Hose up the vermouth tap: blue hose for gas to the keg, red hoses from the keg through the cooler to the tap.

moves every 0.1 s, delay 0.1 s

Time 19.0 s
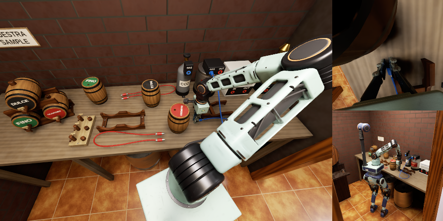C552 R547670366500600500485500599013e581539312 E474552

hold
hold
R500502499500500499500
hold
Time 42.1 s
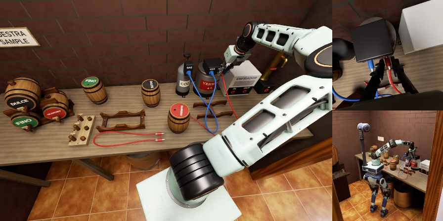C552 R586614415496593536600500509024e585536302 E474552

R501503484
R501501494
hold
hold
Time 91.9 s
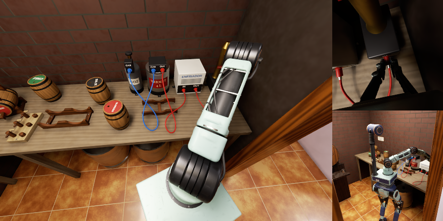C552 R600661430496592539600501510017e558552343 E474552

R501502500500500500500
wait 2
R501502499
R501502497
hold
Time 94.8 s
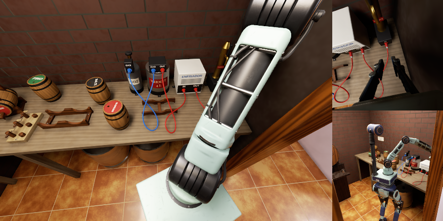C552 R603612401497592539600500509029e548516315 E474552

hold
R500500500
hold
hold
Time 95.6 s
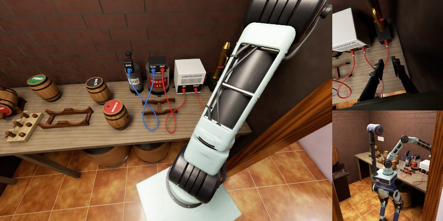C552 R603609399496592539600500509029e548515313 E474552

hold
hold
hold
hold
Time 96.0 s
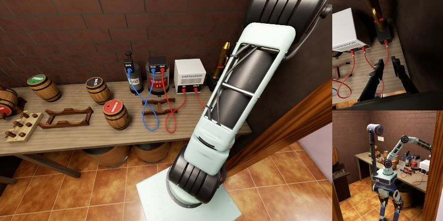C552 R603609399496592539600500509029e548515313 E474552

done
